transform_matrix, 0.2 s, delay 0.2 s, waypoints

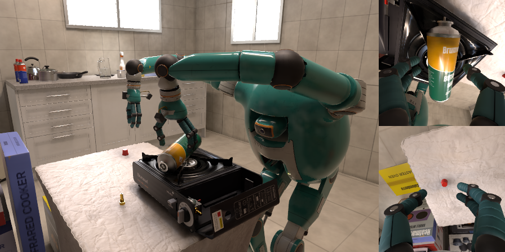R 469 -472 890, 10 -2 -100, 18 98 0, 59, tips 0 -38 146, 12 38 146, -12 37 147. L 534 -62 915, -15 -6 -99, 37 -93 0, 84, tips 0 51 145, 12 -50 147, -12 -50 147. Camera 999 571 1190, -61 -75 -27, -77 63 0
right matrix: -0.979 0.183 0.095 0.469 0.182 0.983 -0.018 -0.472 -0.097 0.000 -0.995 0.890; gripper: 0.059; thumb: 0.000 -0.038 0.146; index: 0.012 0.038 0.146; middle: -0.012 0.037 0.147
left matrix: 0.916 0.372 -0.153 0.534 0.366 -0.928 -0.064 -0.062 -0.166 0.003 -0.986 0.915; gripper: 0.084; thumb: 0.000 0.051 0.145; index: 0.012 -0.050 0.147; middle: -0.012 -0.050 0.147

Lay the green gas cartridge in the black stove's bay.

right matrix: -0.978 0.183 0.097 0.469 0.181 0.983 -0.026 -0.472 -0.101 -0.008 -0.995 0.889; thumb: 0.000 -0.038 0.145; index: 0.012 0.037 0.146
left matrix: 0.916 0.371 -0.153 0.532 0.366 -0.929 -0.065 -0.063 -0.166 0.004 -0.986 0.902; index: 0.012 -0.050 0.146
